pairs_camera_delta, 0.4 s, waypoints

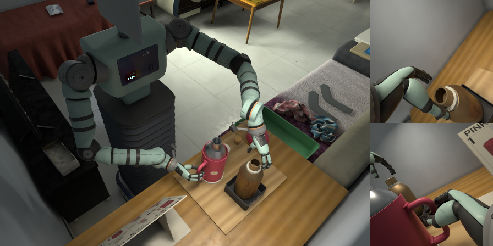R 72 212 1135, 92 -2 38, 27 73 -63, 5, tips 13 30 105, 18 48 105, 3 48 105. L 276 139 994, -2 66 75, -52 -65 56, 74, tips 13 4 105, 18 -83 105, 4 -82 105. Base. Camera 1924, 2 -66 -75

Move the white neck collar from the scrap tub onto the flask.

R: position x=+0 y=+0 z=+0 grip=-1 thumb thumb_x=+0 thumb_y=+1 thumb_z=+0 middle middle_x=+0 middle_y=-1 middle_z=+0 | L: position x=+1 y=+34 z=+39 rotation rx=+0.4 ry=+0.2 rz=-0.1 grip=-1 thumb thumb_x=+0 thumb_y=+0 thumb_z=+0 index index_x=+0 index_y=+0 index_z=+0 middle middle_x=+0 middle_y=+0 middle_z=+0 | base forward=+0 left=+0 turn_left=+0.0
